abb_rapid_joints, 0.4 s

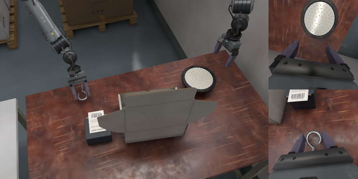R joints 73 93 -121 113 -1 -21 -91, 419 -493 55, 67 -2 -74, -2 -100 0, 58. L joints 104 37 -116 84 -64 17 -132, 580 232 194, 7 -17 -98, -100 0 -7, 94. Torso joints 441. Base. Camera 1199 -519 1102, -54 23 -81, 39 92 0
T_ROB_R: MoveAbsJ [73.1,93.4,-120.6,113.3,-0.5,-21.3,-90.7], vmax, fine, tool0;
T_ROB_R: g_MoveTo 57.8;
T_ROB_L: MoveAbsJ [104.5,37.4,-115.9,84.4,-63.9,16.9,-131.6], vmax, fine, tool0;
T_ROB_L: g_MoveTo 94.0;
Set_torso [441.2];
Set_base [0.0,0.0,0.0];

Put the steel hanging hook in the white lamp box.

T_ROB_R: MoveAbsJ [74.6,99.5,-116.2,118.8,-7.0,-21.4,-90.8], vmax, fine, tool0;
T_ROB_R: g_MoveTo 39.9;
T_ROB_L: MoveAbsJ [104.5,37.3,-115.9,84.3,-63.9,16.9,-131.6], vmax, fine, tool0;
Set_base [0.2,0.0,0.0];
